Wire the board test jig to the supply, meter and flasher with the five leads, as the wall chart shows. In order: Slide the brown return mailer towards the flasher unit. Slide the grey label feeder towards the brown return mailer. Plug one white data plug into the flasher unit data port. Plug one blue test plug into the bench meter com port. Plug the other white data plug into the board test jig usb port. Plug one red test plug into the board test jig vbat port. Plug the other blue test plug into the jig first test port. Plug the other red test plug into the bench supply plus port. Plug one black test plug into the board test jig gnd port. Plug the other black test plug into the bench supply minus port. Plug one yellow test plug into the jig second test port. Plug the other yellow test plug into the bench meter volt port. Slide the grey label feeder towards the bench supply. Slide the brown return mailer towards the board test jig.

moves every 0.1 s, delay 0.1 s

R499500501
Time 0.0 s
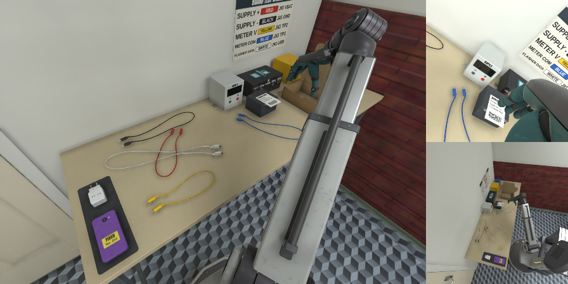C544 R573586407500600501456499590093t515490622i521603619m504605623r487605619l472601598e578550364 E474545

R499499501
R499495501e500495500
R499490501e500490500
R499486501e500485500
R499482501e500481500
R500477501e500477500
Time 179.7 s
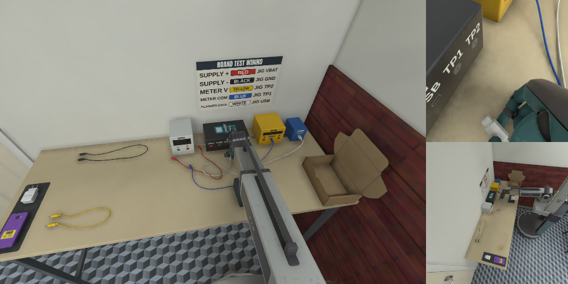C548 R518711414447581525585550516001t517531605i518563605m507532572r492529566l483530558e526651371 E500546

R496495494506497472500t500497499i499503500m500502507l500500507
R497495495506497474500t500501499m500501504r500501503l500501507
R497496496505497478500i500499500m500501503r500501503
R498498497504498484500m500501503r500501503l500502504
R499499498502500490500m500501503r500501503
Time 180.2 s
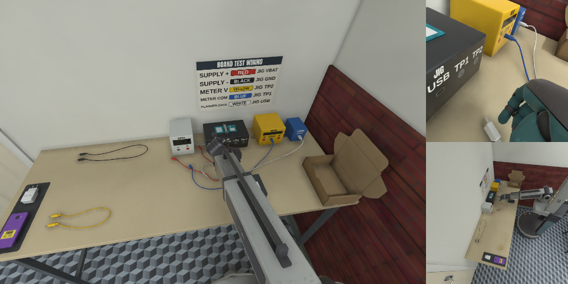C548 R517708412486594532597507524009t517527604i517568605m507534582r492531574l482531568e507654363 E500546

R500500499501500495500m500501503l501501502
Rm499501503r500500502l501501502
Rm499501503
Rm500501502
Rl500500501
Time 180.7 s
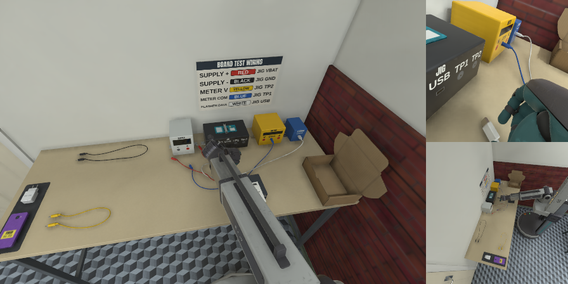C548 R517708411492594533597500524009t517527604i517568606m506535586r492532578l482532570e503656362 E500546

hold
hold
hold
hold
hold
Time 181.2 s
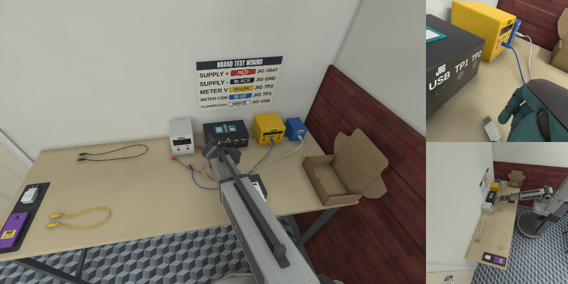C548 R517708411492594533597500524010t517527604i517568606m507536587r492532578l482532571e503656362 E500546

hold
hold
hold
hold
hold
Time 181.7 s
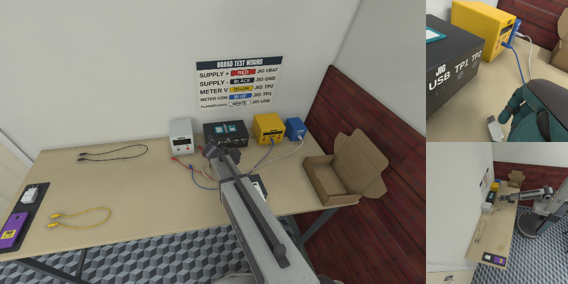C548 R517708411492594533597500524010t517527604i517568606m507536587r492532578l482532571e503656362 E500546

hold
hold
hold
hold
hold
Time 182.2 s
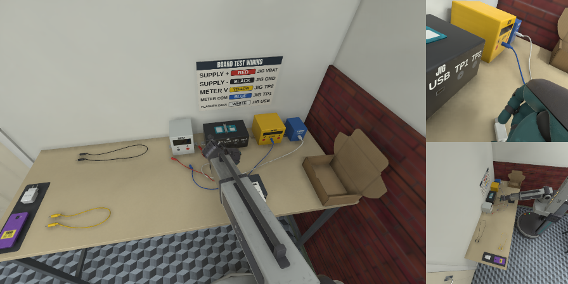C548 R517708411492594533597500524010t517527604i517568606m507536587r492532578l482532571e503656362 E500546

hold
hold
R501500500500504500500
R502500499500508500500
R502500499500513500500
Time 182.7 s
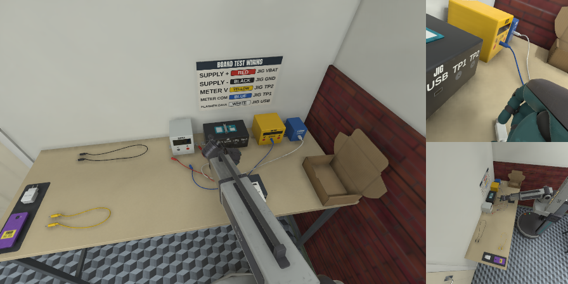C548 R517708411493594534598500520010t517527604i517568606m507536587r492532578l482532571e503656362 E500546

R503501498500518500500
R503501497500524500500
R503501497500529500500
R504501497499531500500
R504501497499532500500
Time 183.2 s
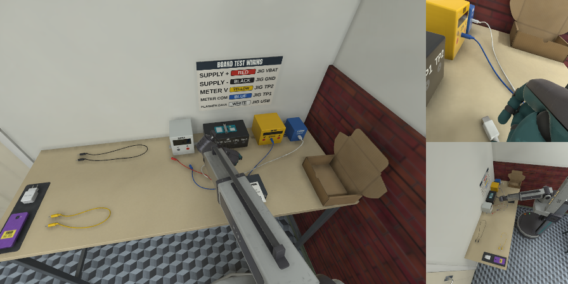C548 R519709409505594534599500484010t517527604i517568606m507536587r492532578l482532571e497656371 E500546

R504501497500531500500
R504501498499529500500
R504501498499525500500
R504501499499520500500
R503501499499514500500
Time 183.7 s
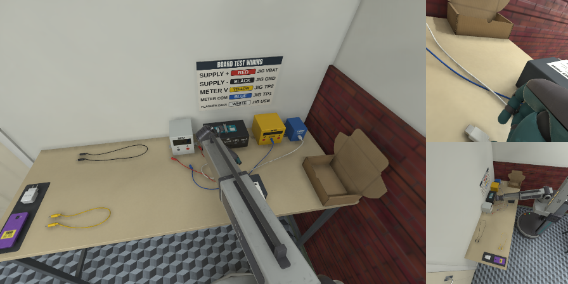C548 R521709407522594526576500435010t517527604i517568606m507536587r492532578l482532571e495657387 E500546

R502500500500509500500
R502500501500505500500
hold
R501500500
hold
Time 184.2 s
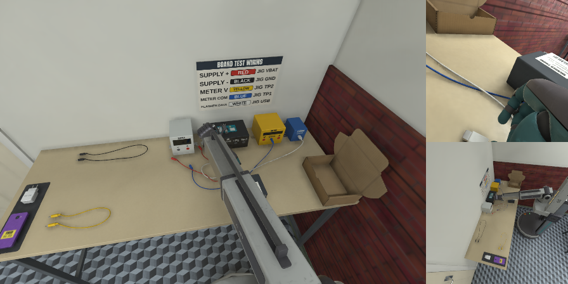C548 R522709407527594522565500424010t517527604i517568606m507536587r492532578l482532571e496658392 E500546

hold
hold
R505507505
R508514509500501501500
R508515508
R505514504
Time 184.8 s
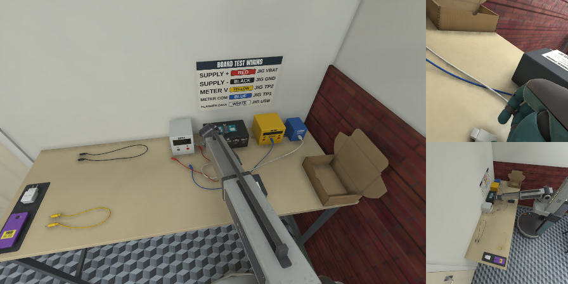C548 R524713409526594522564500423010t517527604i517568606m507536587r492532578l482532571e498660394 E500546

R502513502
R501512501
R501507500
R501504500500500500500
Rt500503500i500498500
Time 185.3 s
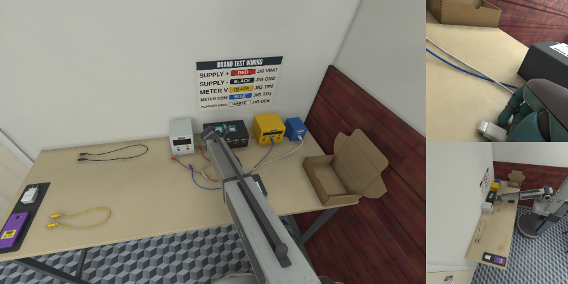C547 R525718410526594522564500423009t517527603i518567604m507536587r492532578l482532571e498665395 E500546

Rt500505501i500496501
hold
Ri500496500
Rt500502501i501496500
Rt500502501i501496500
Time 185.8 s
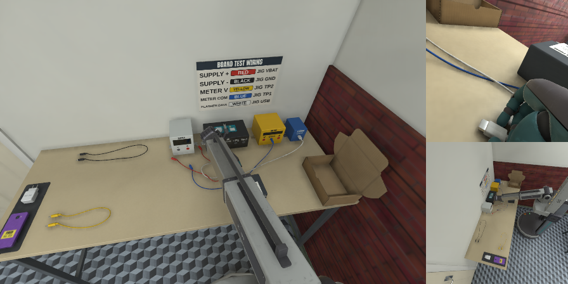C547 R525718410526594522564500423002t518532603i518562604m507536587r492532578l482532571e498665395 E500546

R501503501t499500500i500500501
Rt499502500i500497499m500500499r500499499l501500499
Rt499504499i500496498m500498496r500499496l502499496
hold
Rt500503499i501495498m500498496r500499496l502499496
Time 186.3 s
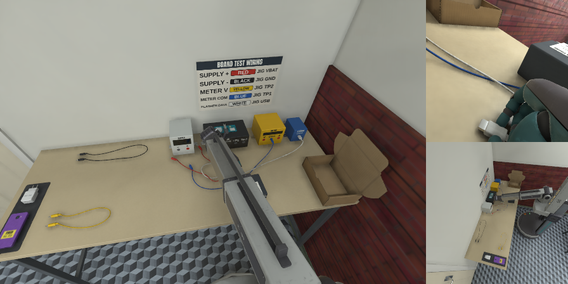C547 R525718410526594522564500423000t518533603i519560604m507535585r492531577l482532569e498665395 E500546

Rm500498496r500499496l501499496
Rm500498496r500499496l501499496
Rm500499496r500499496l501500497
Rm500499496r500499496l501500497
Rm500499496r500499496
hold
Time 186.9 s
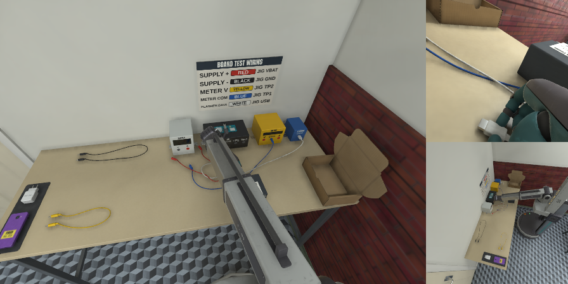C547 R525718410526594522564500423000t519534603i519560604m507532576r492529569l483530561e498665395 E500546

R501500501t500507497i502491496m500501498r499500497l500501500
R501495501t501513493i503486491
R501491501t501516490i503483488m500501498r500500497l500501499
R501488500t501512493i502487492m500500497r500500496l501500498
R501488500500499500500t500507496i501492497m500500496l501500498
R501488501500497500500i500493497r500500497
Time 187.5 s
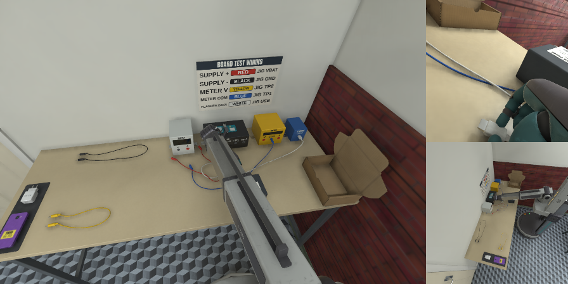C548 R525716410526594522564500423000t518534604i519559603m507533574r492529567l483531559e498662395 E500546

R500490501501492501500i500492496
R499492501501487502500
R498492500501481503500
R498491501501476503500
R498490501501473504500t501508495i502491495
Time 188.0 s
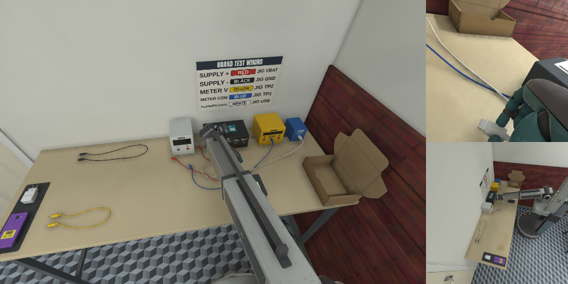C548 R524710410519594527578503437000t518534604i519560605m507533570r492529564l483531557e498657388 E500546

R498490502501472504500
R498489502501471504500t501509494i502489493
R498489502500471505500t501511493i502487492
R498490502500474504500t501513492i502486491
R498492503500477503500t501515490i503485490
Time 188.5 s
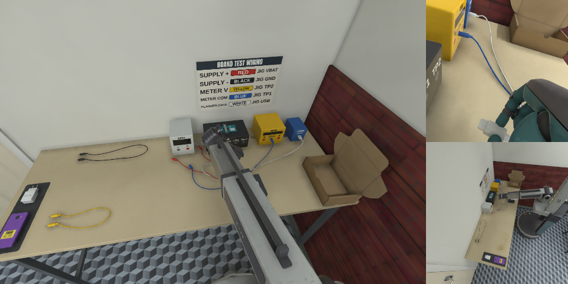C548 R521704411495595532598510486000t518534604i519560604m507533570r492529564l483531557e503649373 E500546

R499494502499482503500t502516489i504484489
R500496502500488502500i503484489
R500498502500493501500t502515491i503486491l501500500
R500499501t501510494i502490495m500500499r499500498l501500499
Rt500507495i501493496
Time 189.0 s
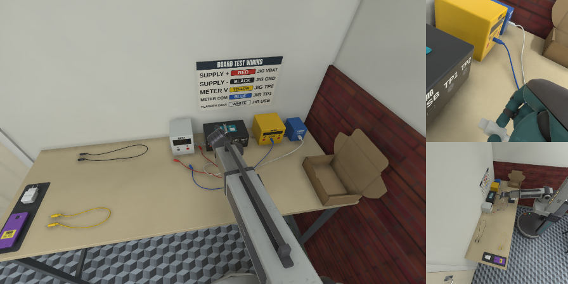C548 R519701412483595528598513514000t519535604i519559604m507533570r492529564l483531557e508646367 E500546

hold
Rl500500501
R501504504t500508494i502491495
R499510512500499500500i502490495
R498514519500498500500
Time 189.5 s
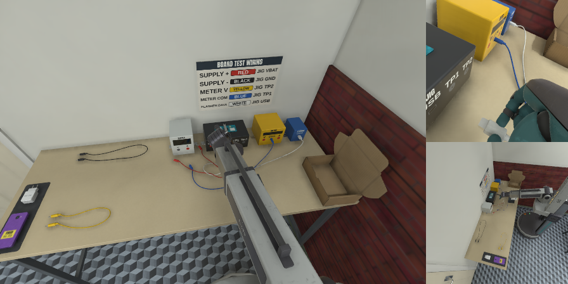C548 R519701412483595528598513515000t519535604i519560604m507533570r492529563l482531556e508646367 E500546

R497516523501498499500
R497513523501498499500t500509494i502489494
R497506520t500511493i502487493
R499502514i502488493
Rt501508494i502491495
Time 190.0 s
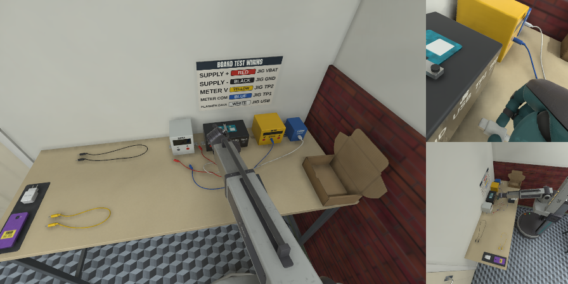C548 R517708423483595528598512518000t518535604i519560604m507532570r492528563l482531556e506652377 E500546

hold
hold
hold
R499499504
R498499508
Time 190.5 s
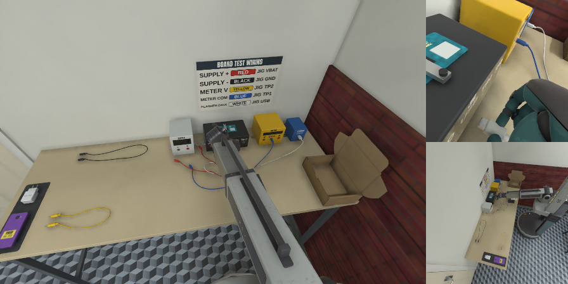C548 R517708425483595528598512518000t519535604i519560604m507532570r492528563l482531556e506653379 E500546

R498500508
R499500507
R500500505
R500500504
R500500504
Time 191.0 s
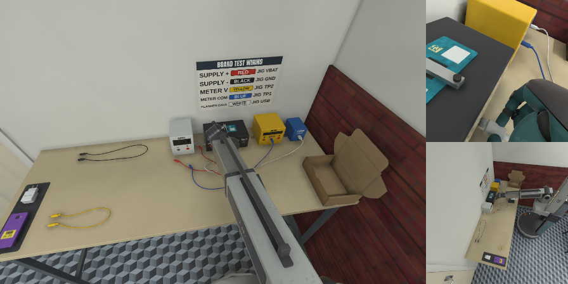C548 R516708428483595528598512518000t519535604i519560604m507532570r492528563l482531556e505653382 E500546

R500499504t500509494i502490495
R501499503
Rt501511493i502487493
Rt501513492i501485491
Rt502515490i500484489
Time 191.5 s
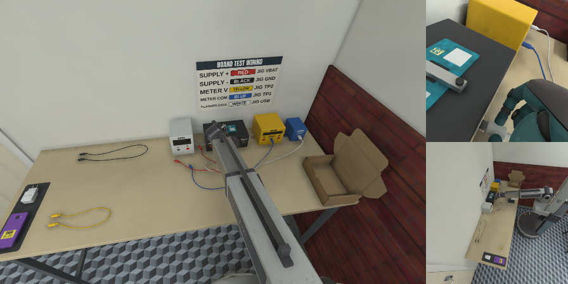C547 R516708429483594528598512518000t518535604i523560605m507532570r492528563l482531556e505652383 E500546

Rt503517489i498483488
Rt504516490i502484490
Rt503511493i502489494l501501500
Rt503509493i502491495
R501501501t503513491i503487492
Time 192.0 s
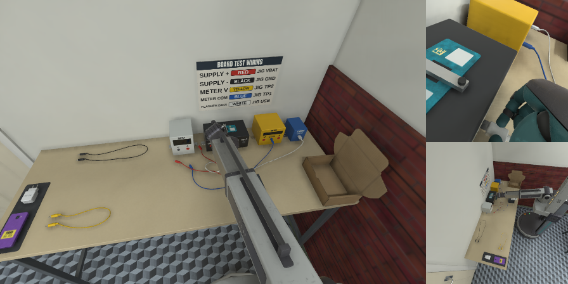C548 R516708429483594528598512518000t517535604i519560604m507532570r492528563l482531556e505652383 E500546

R501501499t503514490i503485491l501500501
R500502498t503516489i504483489
R500501497t502512492i503487493r500500499
R501500496t501508494i502491495l501500500
hold
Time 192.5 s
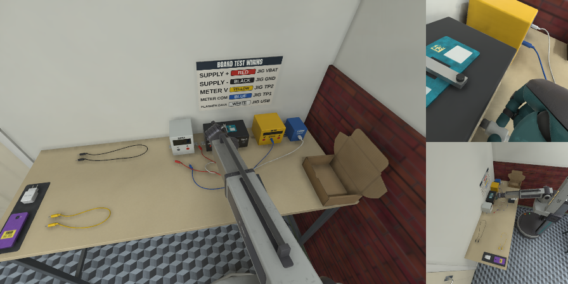C548 R516708428483594528598512518000t519535604i519560604m507532569r492529563l482531556e505653382 E500546

Ri502491495l501500501
hold
hold
R502500500504499496500
R502500500507498493500
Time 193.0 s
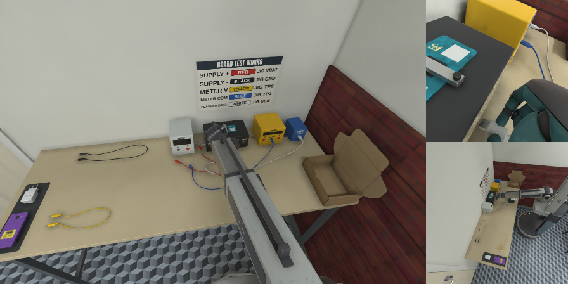C548 R516708428483595528598512518000t519535604i519561605m507532569r492529563l483531556e505653382 E500546

R501500501505499495500
R501500503t500507495
hold
Ri501491496
hold
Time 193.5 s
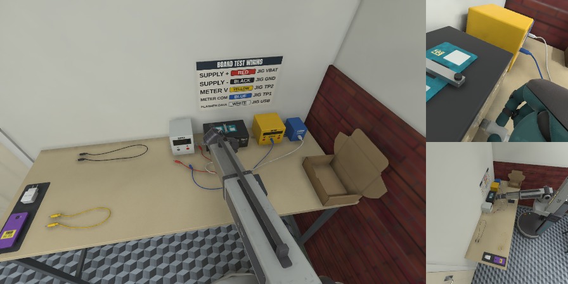C548 R516708428489593534598504520000t519535604i519561605m507532569r492529563l483531556e503655379 E500546

hold
R500500501
R500500503
R500500503
R500500503
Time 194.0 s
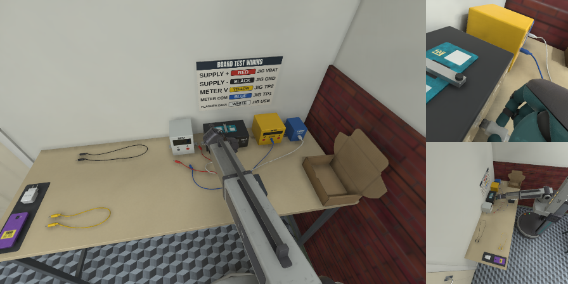C548 R516708429489593534598504520000t519535604i519561605m507532569r492529563l483531556e502655380 E500546

hold
hold
R501501501t501508495i502489494
Rt501507496i502491495
Rt501508495i502490494
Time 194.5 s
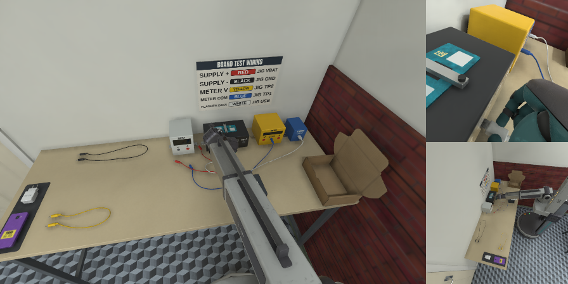C548 R516708429489593534598504520000t519535604i519561605m507532569r492529563l483531556e502655380 E500546

Rt501512493i502487492m500500501
R501501502t502515491i503484490
R500501503t502517489i504482488
Rt502515490i504484490
R500501503t502517489i504483489
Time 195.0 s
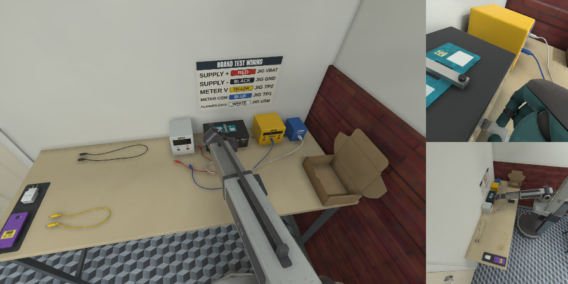C547 R516708430489593534598504520000t518535604i519560604m507532570r492529563l483531556e502655381 E500546

R500501504t502519487i504482487
R500501505
Rt503519487
Rm500500499
hold
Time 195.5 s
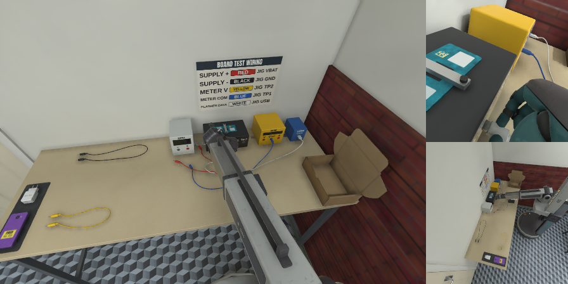C547 R516708431489593534598504520000t517535604i519560604m507532570r492529563l483531556e502655382 E500546

hold
R499501505t504520486i504481486
R499501506i504480486
R498501507
R498501507
R498502508t504519487i505480485
R498502509
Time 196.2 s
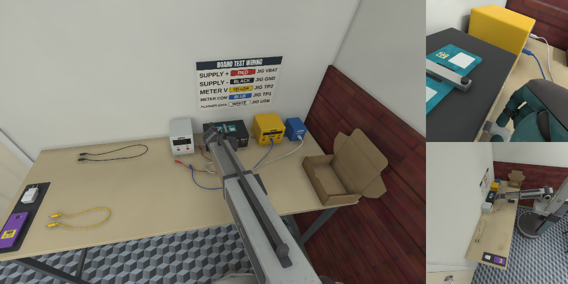C546 R524708434488593534598505521000t516535604i519560604m507532569r492529563l483531556e510656385 E500546

hold
hold
hold
hold
R498501505
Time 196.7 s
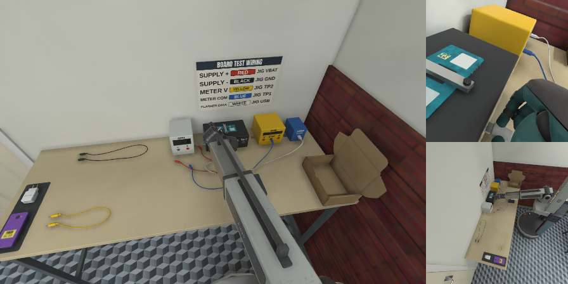C546 R524708434488593534598505521000t514536604i519560604m507532569r492529563l483531556e510656385 E500546

R498500504
R499500505
R499500505
R498500505
R497500505
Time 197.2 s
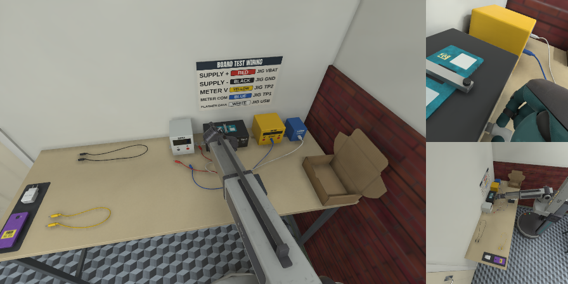C547 R516708432489593534598505520000t514536604i519560604m507532569r492529563l483531556e502655383 E500546

hold
R497501506
hold
R498501506
hold
hold
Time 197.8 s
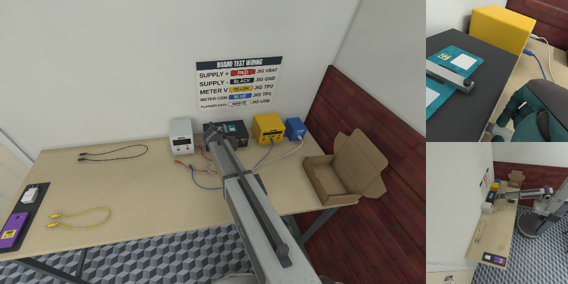C546 R520703438488593534598505521000t515536604i519560604m507532569r492529563l483531556e507651389 E500546

hold
hold
hold
hold
R497502505
R496502505
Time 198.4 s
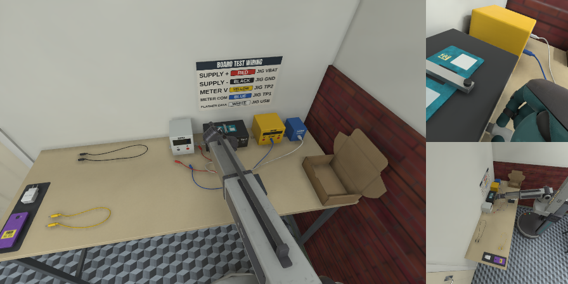C546 R523708434488593534598505520000t515536604i519560604m507532569r492529563l483531556e510656385 E500546

hold
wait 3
R497501504
R499501502
R500501501
R501500500t504515490i504484489
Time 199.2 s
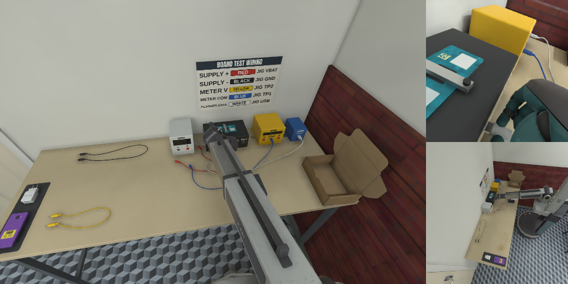C546 R513703436489593534598505520000t516536604i519560604m507532569r492529563l483531556e500650387 E500546

R500500500t500506497i501494497r500500499
Rt499500500i500501500r500500501l501500500
Rt499499500r499500500l499500500
Ri500500499r500500499l499500500
Rt500498500i500500499r500500499l501500500
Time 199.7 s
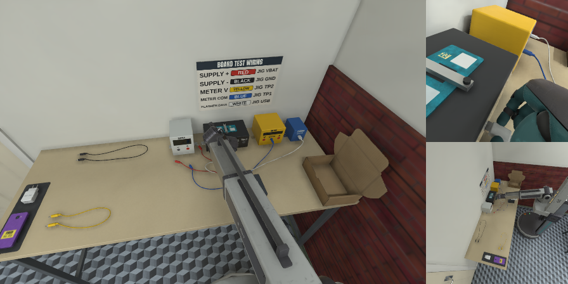C548 R516708431489593534598504520000t515535604i518563605m507532569r492529564l482531556e502655382 E500546

Rt500497500i500502500l501500500
R501500500t500495500i500503501
Ri499503501
Rm500500505r500500503l500500503
Rt502500500m500502509l500500505
R502501499498501502500i500499500m500503510r499501509l500501509
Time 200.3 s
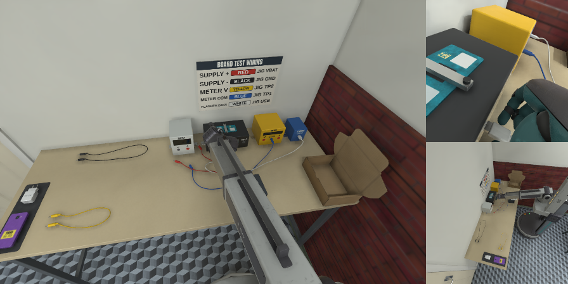C548 R516708431489593534598504520005t515529604i518566605m507532570r492528564l482531556e502655381 E500546

R502501497496502505500i500499500m500501506r499501507l500501510
R503501497495502506500m500501503
R503500497495502505500m499501503r500501503l500501503
R501500498497501503500m499501503r500501503l500501502
Rm500501503r500501503l500501502
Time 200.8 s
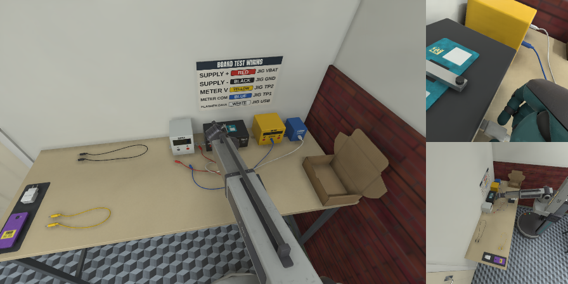C548 R516708429483594529598512517006t517530604i518566605m507535581r491530574l482531567e505653383 E500546

Rm500501503r500501503
Rm500501503l501500502
Rt500502500i500498500m500501504l501500502
Rt501505500i501495499
R501499501t500505500i501495499l500500501
Ri501495499
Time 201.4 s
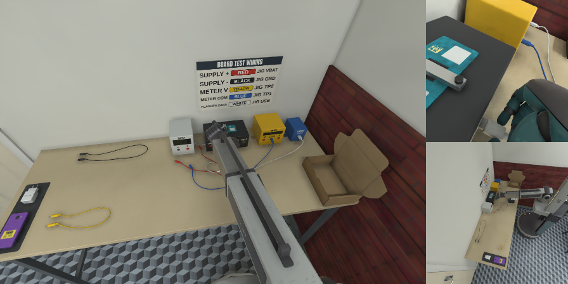C548 R516708429482594528598513517005t517531604i518565605m507536586r492531578l482532570e505653383 E500546

Rt500501498i500496498m500500499
Rt502509494i502489493m500499496r500499496l501500498
Rt503518489i504482488m500498496l502499496
Rt503521487i505480485m500498496r500499496
Rt503521487m500498496r500499496l502499496
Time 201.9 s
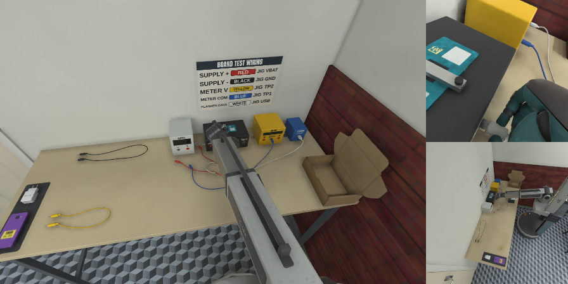C548 R516708429482594528598513517000t518534603i519560604m507536585r492531577l482532569e505653384 E500546

Rm500498496r500499496l501499496
Rt503521486m500499496r500499496l501499496
Rm500499496r500499496l501499496
Rm500499496r500499496
Rm500499496r500499496l500500498
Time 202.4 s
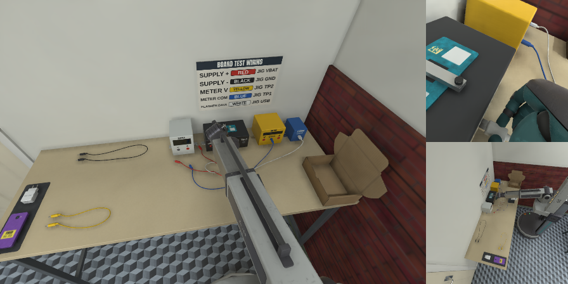C548 R516708429482594528598513517000t518535604i519559603m507533579r492529571l484530562e505653383 E500546

Rm500499496r500499496
hold
R500500502m500500497r500500496l500501499
R500501503
R500501504
